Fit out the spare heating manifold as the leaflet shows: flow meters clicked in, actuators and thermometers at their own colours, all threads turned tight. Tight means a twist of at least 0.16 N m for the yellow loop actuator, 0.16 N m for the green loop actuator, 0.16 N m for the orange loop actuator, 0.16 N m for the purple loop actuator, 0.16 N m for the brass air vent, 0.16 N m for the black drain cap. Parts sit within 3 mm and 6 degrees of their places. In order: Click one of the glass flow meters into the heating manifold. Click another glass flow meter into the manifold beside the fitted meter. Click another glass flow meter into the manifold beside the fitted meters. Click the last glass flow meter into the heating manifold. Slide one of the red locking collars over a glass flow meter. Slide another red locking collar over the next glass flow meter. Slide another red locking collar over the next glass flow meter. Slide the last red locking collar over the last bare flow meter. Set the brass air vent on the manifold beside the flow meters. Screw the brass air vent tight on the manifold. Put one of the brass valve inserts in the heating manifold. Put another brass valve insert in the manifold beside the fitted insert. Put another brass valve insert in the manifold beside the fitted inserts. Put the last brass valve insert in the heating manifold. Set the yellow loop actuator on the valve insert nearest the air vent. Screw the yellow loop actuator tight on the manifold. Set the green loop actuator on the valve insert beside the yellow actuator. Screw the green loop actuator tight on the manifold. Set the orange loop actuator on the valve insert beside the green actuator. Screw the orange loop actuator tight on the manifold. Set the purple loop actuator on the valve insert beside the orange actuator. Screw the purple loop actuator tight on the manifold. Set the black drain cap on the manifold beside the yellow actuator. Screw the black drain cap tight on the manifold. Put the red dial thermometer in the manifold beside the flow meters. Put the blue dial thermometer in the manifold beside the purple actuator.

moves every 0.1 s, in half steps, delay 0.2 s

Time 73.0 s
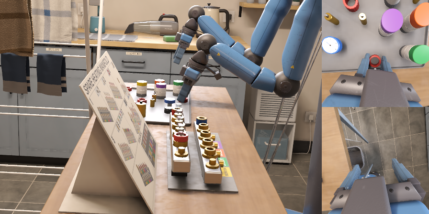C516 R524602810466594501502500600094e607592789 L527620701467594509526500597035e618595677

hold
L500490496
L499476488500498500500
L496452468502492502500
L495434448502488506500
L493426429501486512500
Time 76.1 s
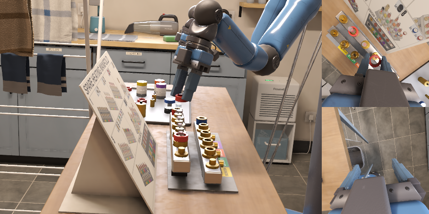C516 R524602810466594501502500600094e607592789 L518584560474594478435500576034e583565625

L496520464498492500500
L499510486498496500500
L498504498
hold
hold
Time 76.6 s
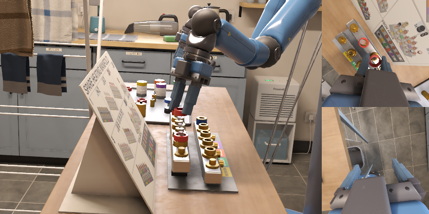C516 R524602810466594501502500600094e607592789 L517589548476594476429500571034e582558618

hold
hold
L500500500
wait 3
L500510500
L500520500
L500526500
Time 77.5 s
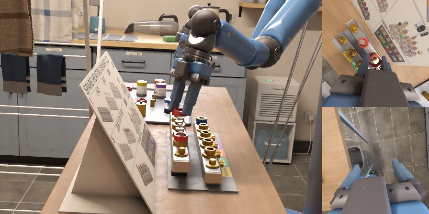C516 R524602810466594501502500600094e607592789 L517589548476594476429500571034e582558618

L500524500
L500524500
L500522500
L502516500
L500512500
